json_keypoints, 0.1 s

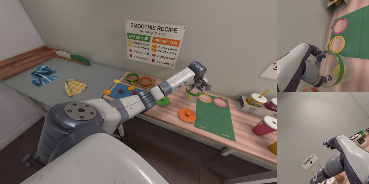R 460 -389 355, 71 70 -2, 66 -66 36, 96, tips 15 -12 123, 21 106 124, 4 106 125, -13 107 122, -28 104 102. L 748 198 101, 10 22 -97, -92 39 0, 51, tips 15 -14 125, 24 -81 126, 6 -80 126, -10 -41 58, -22 -40 52. Base. Head 48 45. Camera 104 61 599, 47 53 -71, 74 -67 0
{"right": {"points": [374.3, -472.8, 357.7, 421.3, -350.3, 334.1, 498.0, -426.7, 375.8], "thumb": [14.9, -12.0, 123.1], "index": [21.1, 105.6, 124.2], "middle": [3.9, 106.3, 125.3], "ring": [-12.6, 106.7, 121.6], "little": [-28.1, 104.4, 102.2]}, "left": {"points": [736.3, 171.2, 217.4, 714.9, 212.2, 101.1, 780.6, 184.1, 101.0], "thumb": [14.9, -14.0, 124.5], "index": [23.9, -81.3, 125.6], "middle": [6.2, -79.6, 125.9], "ring": [-9.6, -41.3, 57.7], "little": [-21.7, -39.8, 52.3]}, "base": [0.0, 0.0, 0.000], "head": [0.841, 0.787]}

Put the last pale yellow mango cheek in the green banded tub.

{"left": {"points": [736.1, 171.1, 217.7, 714.8, 212.1, 101.3, 780.2, 184.1, 101.2], "thumb": [15.0, -14.1, 124.5], "index": [23.9, -79.3, 125.6], "middle": [6.2, -81.5, 125.9], "ring": [-9.7, -40.4, 62.4], "little": [-21.7, -38.8, 56.3]}, "base": [-0.1, 0.2, 0.000]}
